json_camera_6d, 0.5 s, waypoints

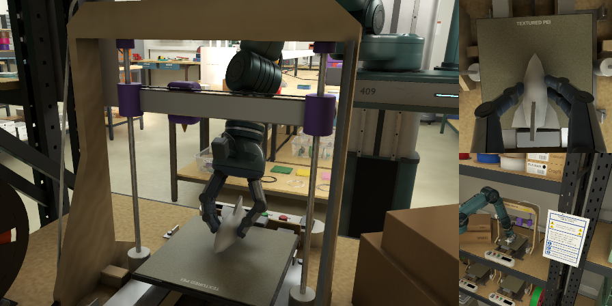R -1 106 521, -16 98 -11, -93 -12 34, 23, tips 0 -20 122, 10 17 123, -10 18 123. Camera 345, 2 -96 -29
{"arm": {"position": [-0.001, 0.106, 0.521], "rotation": [-0.316, -0.154, -0.936, -0.934, -0.121, 0.335], "gripper": 0.023, "thumb": [0.000, -0.020, 0.122], "index": [0.010, 0.017, 0.123], "middle": [-0.010, 0.018, 0.123]}}

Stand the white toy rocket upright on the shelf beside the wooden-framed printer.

{"arm": {"position": [0.000, 0.064, 0.576], "rotation": [-0.317, -0.304, -0.898, -0.920, -0.131, 0.369], "gripper": 0.008, "thumb": [0.000, -0.015, 0.120], "index": [0.010, 0.014, 0.122], "middle": [-0.010, 0.014, 0.122]}}
